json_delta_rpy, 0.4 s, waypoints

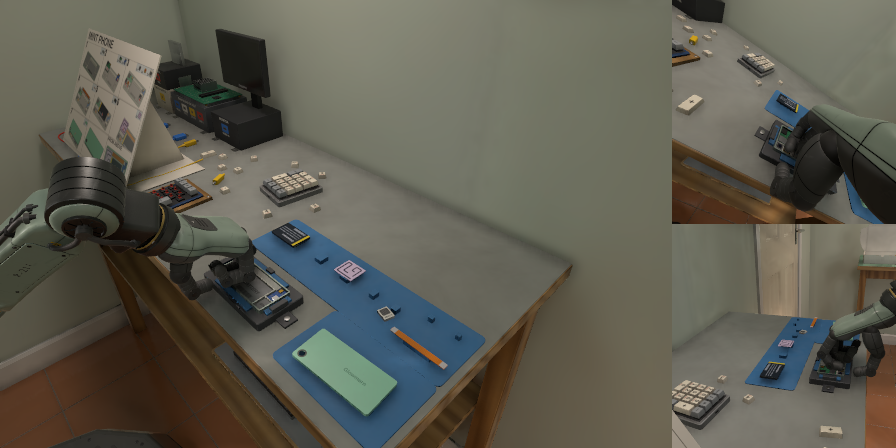R 344 -220 7, 5 5 -100, 96 -27 4, 8, tips 22 36 129, 25 74 124, 8 52 89, -13 48 80. Camera 40 -660 461, 67 48 -56, 58 -82 -2

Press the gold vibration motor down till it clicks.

{"arm": {"position": {"x": -4.7, "y": 2.1, "z": -18.2}, "rotation": {"roll": 0.7, "pitch": 1.9, "yaw": -0.1}, "grip": 0.11, "thumb": {"thumb_x": 0.1, "thumb_y": 0.4, "thumb_z": 0.1}, "index": {"index_x": -3.0, "index_y": 8.7, "index_z": 12.6}, "middle": {"middle_x": 0.0, "middle_y": 0.0, "middle_z": 0.1}, "ring": {"ring_x": 0.0, "ring_y": 0.0, "ring_z": 0.1}}}
